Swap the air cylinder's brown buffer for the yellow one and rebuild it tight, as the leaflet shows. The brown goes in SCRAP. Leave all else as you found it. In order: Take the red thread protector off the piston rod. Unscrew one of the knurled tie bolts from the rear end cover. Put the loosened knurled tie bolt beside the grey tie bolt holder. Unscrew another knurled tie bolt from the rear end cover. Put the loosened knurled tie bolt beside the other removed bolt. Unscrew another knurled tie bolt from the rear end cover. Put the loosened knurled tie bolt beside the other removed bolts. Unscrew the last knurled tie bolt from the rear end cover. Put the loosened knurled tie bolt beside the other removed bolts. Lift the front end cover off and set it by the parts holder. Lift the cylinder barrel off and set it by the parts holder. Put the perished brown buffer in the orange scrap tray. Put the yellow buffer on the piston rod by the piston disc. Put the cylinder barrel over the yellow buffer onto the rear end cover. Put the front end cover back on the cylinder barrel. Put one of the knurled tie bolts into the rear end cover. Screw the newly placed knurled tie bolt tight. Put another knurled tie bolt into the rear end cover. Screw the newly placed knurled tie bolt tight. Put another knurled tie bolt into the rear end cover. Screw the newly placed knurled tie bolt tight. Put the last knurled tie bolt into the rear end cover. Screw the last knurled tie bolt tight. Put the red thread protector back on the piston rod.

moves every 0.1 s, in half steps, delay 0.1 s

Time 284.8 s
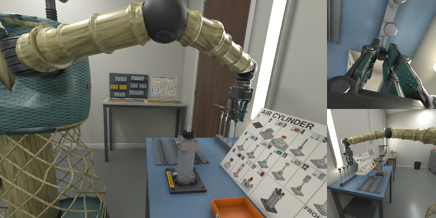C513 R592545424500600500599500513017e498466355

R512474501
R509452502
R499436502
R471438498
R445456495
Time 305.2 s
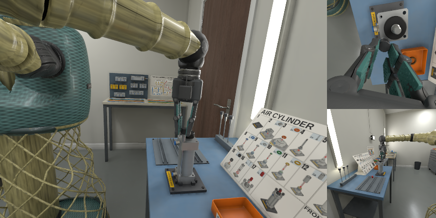C513 R517539358500600500592500462019e430476276

R489500511498596499500
R492500514500598500500
R493500515500596500500e504504501
R496500518500596500500
R499500517500596500500
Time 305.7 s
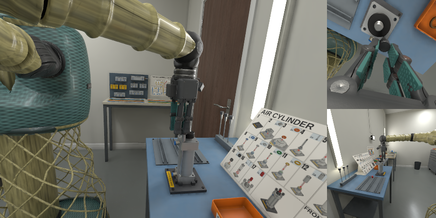C513 R514539361500600500525500403019e430476276

R502500517500596500500
R505500517500598500500
R506500515500594500500
R505500509500566500500
R502500507500534500510
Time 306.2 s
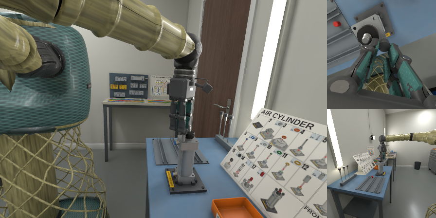C513 R515539365500600500439500421019e433473277

R502500504500514500506
R500500503
hold
hold
hold
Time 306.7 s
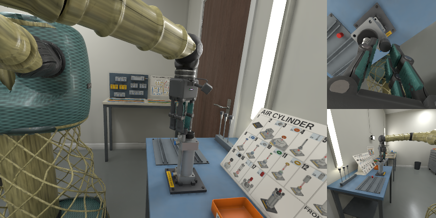C513 R515539365500600501427500432026e434473278

R494498495500456500500
R490498490500414500500
R491498485500402500500e485516490
R494500485500402500500
R498500486500404500500
